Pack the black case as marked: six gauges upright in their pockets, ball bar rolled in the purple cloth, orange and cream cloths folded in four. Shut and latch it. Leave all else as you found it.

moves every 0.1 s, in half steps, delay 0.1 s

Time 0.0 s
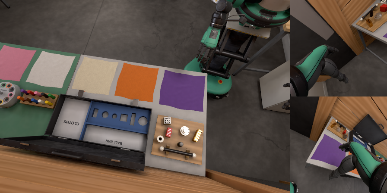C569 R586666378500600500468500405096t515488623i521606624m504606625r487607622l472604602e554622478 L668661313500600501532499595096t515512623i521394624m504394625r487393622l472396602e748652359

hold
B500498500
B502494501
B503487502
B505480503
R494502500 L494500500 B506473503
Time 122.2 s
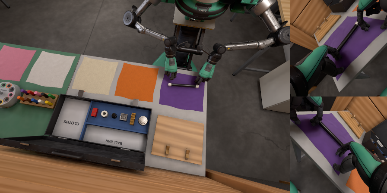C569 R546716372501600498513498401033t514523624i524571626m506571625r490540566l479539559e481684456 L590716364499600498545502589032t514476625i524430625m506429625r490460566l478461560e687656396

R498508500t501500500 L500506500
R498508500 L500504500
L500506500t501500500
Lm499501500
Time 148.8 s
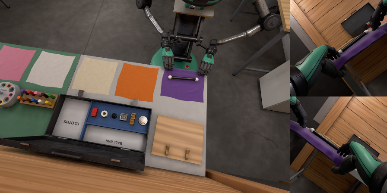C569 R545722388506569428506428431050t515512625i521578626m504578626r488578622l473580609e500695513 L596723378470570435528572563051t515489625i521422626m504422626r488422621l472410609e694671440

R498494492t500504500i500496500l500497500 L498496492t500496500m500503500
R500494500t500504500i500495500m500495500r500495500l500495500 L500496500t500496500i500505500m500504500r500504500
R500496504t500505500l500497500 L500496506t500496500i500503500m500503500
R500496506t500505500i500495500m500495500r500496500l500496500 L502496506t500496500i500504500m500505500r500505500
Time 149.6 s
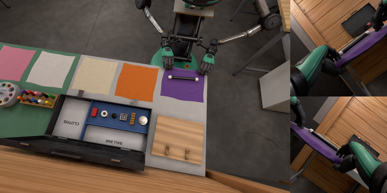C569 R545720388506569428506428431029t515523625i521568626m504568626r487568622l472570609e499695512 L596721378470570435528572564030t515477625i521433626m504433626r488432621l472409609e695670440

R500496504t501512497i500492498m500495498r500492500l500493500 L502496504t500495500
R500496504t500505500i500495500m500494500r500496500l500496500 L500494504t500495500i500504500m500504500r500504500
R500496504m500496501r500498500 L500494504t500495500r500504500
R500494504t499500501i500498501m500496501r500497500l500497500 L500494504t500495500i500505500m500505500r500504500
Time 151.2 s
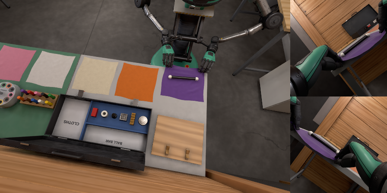C569 R545717390506569428506428431000t515539625i521551626m504549626r487547622l472549609e497693514 L597718381470570435528572563000t515460626i522447626m504451626r488453622l472409609e696669441

Rt504532485i498483493 Lt502478492i498514495m501507497
Lt503468486i498519492m501510495l500502501
Lt504466485i498520491m501510494l500503501
Ri497483492 Ll501502501
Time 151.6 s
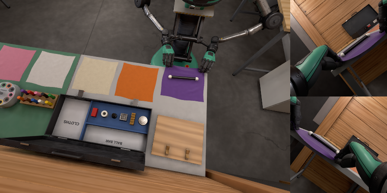C569 R545717390506569428506428431000t515541625i522550626m502549626r487547622l472549609e497693514 L597718381470569434528572563000t513458625i521448626m503452626r488453622l472412609e696669441

Rt504531485
hold
Ri499482492 Lm502509495l500499500
Lt504472488i497518492m502508496l500498499
Lt503478491i498515494m502507497
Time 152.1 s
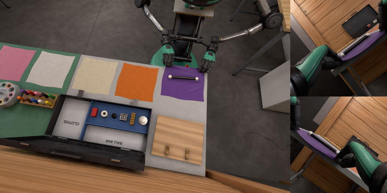C569 R545717390506569428506428431000t514541625i521551626m502549626r487547622l472549609e497693514 L597718381470569434529572563000t514457625i522448626m503452626r488454622l473412610e696669441

Lt502483493i497513495m502506497
Lt501481493
Lt502480493i497514495
Lt503478492i498514494
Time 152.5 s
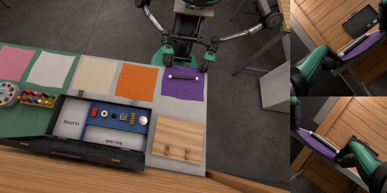C569 R545717390506569428506428431000t514541625i522551626m502549626r487547622l472549609e497693514 L597718381470569434528572563000t514457625i522448626m504452626r488454621l473413610e696669441

Lt503477491i497515494m500507496
Lt502476490
Lt504475490i498516494
Lt505474489i501517493m501508496
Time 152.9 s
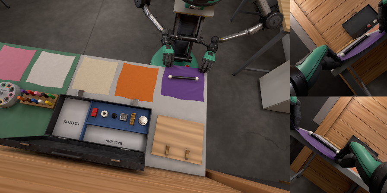C569 R545717390506569428506428431000t514541625i522551626m502549626r487547622l472549609e497693514 L597718381470569434529572563000t512458625i518448626m503452626r488454621l473413610e696669441

Lt505472489
Lt503471488
Lt503471487i496518492
Lt503470486m503508495
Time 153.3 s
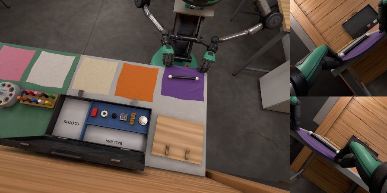C569 R545717390506569428506428431000t514541625i522551626m502549626r487547622l472549609e497693514 L597718381470569434529572563000t515457625i523448626m502452626r488454621l473413610e696669441

R500498498502502498500 L500498498t503469485i496520491m503509495l500497499
R500492496506502498500 L500492498504500498500t504468485
R500486494510502500500 L496484496508500496500
R498480492512500502500 L496480494510500496500e502482488
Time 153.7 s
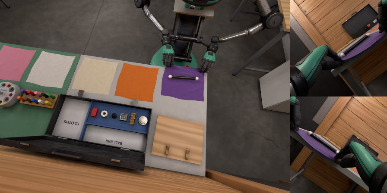C569 R545716390505571430504429429000t514541625i522551626m502549626r487547622l472549609e495693512 L597717381471571436529571565000t514456625i522448626m506451626r488454621l473413610e697668441

R498478490514500500500 L496478492512500494500
R498476486518500500500 L498478490514498494500
R498478486520500502500 L496476488516500492500
R498478484522500502500 L496476484518500490500
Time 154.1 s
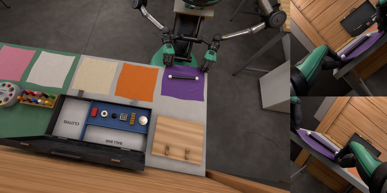C569 R545712388505578437505437422000t514542625i522551626m502549626r487547622l472549609e488689503 L596714379474577442531563571000t515456625i522448626m506451626r488454621l473413610e697665438

R498478482522500502500 L496476482522500490500
R498478478524500503500 L496478478522500490500
R497480476524500503500t504530486 L495478476522500490500
R497482472526500503500e489484436 L495482474524500491500
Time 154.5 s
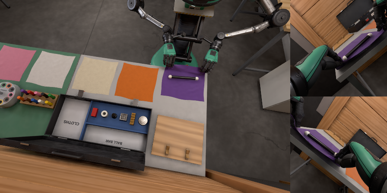C569 R545709384503587450506450413000t514542625i522551626m502549626r487547622l472549609e485687492 L595709376479586454536551579000t515456625i522448626m506451626r488454621l473413610e696660434

R495484470528500501500 L495484472524500491500
R495486468528500501500 L495486468526500489500
R497488468528500503500 L493488466526498489500
R497490466528500503500 L493490466526498489500
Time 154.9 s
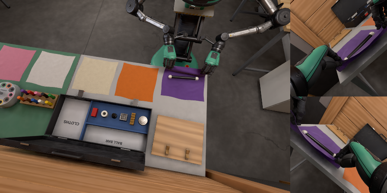C569 R544706379502595467506467406000t514542625i523551626m502549627r487547622l472549609e485684479 L594707371486594470539533586000t515456625i522448626m506451627r488454621l473412610e692656428

R497494466528500503500 L493494468526500489500
R495498466528500503500 L495498468526500489500e469476463
R497498468528500503500 L495500468526500489500
R497500468526500503500 L495500468524500491500
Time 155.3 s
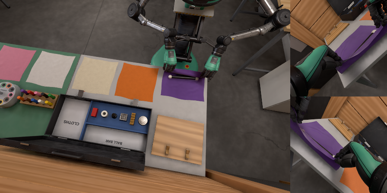C569 R543706373501599487507487401000t514542624i523552626m502549627r487547622l472549609e489682466 L593706365494599487541514590000t515456625i522447626m506451627r488454621l473412610e686652421

R497500468524500503500 L493500468522500490500
R497502470522500502500m503489494 L495502470520500490500
R497504472520500502500 L495504472520500490500
R497508474518500502500 L497506474518498492500
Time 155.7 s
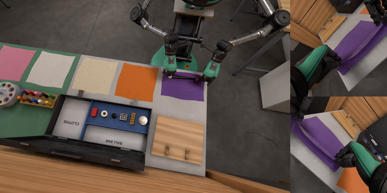C569 R542706367499600504507504400000t515543624i523552626m506550627r487547622l472549609e494680456 L592707359501600502541497591000t515456625i522447626m506451627r488454621l473412610e679650415

R495508476518500502500 L495506476516498492500
R496508480516500500500 L496508480512500494500
R498508482512500500500 L496508482512500494500
R498510484510500502500 L498510484510500496500
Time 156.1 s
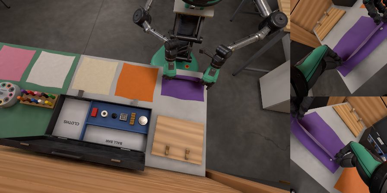C569 R541708363499599516507516401000t516543624i523552626m508550627r487547622l472549609e499677450 L591708355506599513541486590000t515456625i521447626m506451627r488454621l473412610e673650412

R498508488508500502500 L496506488508500496500
L498504494
hold
hold
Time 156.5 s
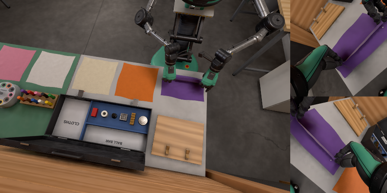C569 R541709361498598520507520402000t516543624i523552626m508550627r487547622l472549609e500676448 L591710353508598518540480589000t515456625i521447626m506451627r488454621l473412610e670650411

hold
hold
hold
hold
R500502496502500498500 L500502496502500500500
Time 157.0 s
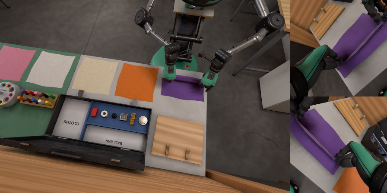C569 R541709361498598520507520402000t516543624i523552626m508550627r487547622l472549609e500677448 L591710353508598518540480589000t515456625i521447626m506451627r488454621l473412610e670650411

R498504492504500498500 L500506492504500498500
R498504488506500500500 L498508490506500498500
R498506488506500500500 L498508490506500496500
R500506490506500500500 L498506490
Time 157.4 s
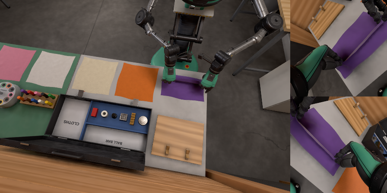C569 R540710359499597523507523403000t516543624i523552626m508550627r487547622l472549609e502675446 L591711351509597521540477589000t515456625i521447626m506451627r488454621l473412610e667650410

R500508492506500500500 L498506490504500498500
R498508492506500502500 L498508492506500498500
R496508490506500502500 L498508492508500496500
R498508492506500500500 L500510492
